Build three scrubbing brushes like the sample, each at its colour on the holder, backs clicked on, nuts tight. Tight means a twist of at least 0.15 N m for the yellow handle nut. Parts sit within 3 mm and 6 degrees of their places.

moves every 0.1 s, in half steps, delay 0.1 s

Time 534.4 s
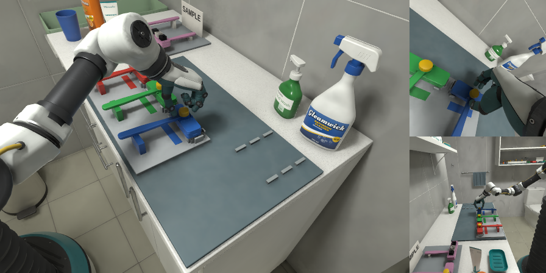C546 R493599370503600496588499548036t515521624i524572625m506573625r490540566l479539559e430568293

hold
hold
hold
Rt500513500i500489500m500488500
hold
Rt500512500i500488500m500488500
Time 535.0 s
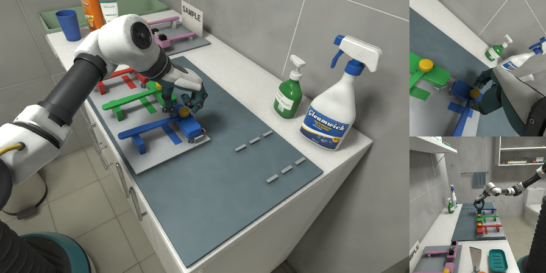C546 R493599371503600496588499548032t515523625i524570625m506571625r490540566l479539559e429569293

Rt501502499i499500500m500500499
Rt501509497i499499499m500498498r500501498l500500498
Rt502516494i499497497m500496496r500500497
Rt502516495i499494498m500493497l501500497
Rt501516495i499491498m500491497r500500497
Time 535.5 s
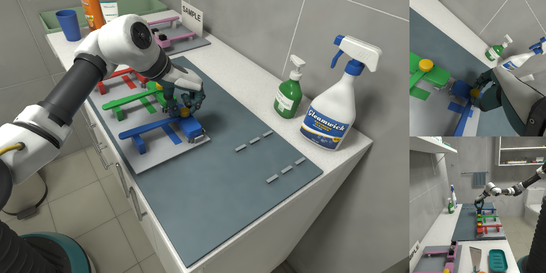C546 R493599371503600496588499548018t515531624i524564625m506565625r490540564l478540558e429569293

Rt501509498i499494499m500493498r500500497l501501498
Rl500500498
Rt501510497r500500497l500500498
Rl500500498
hold
Rr500501498l500501498
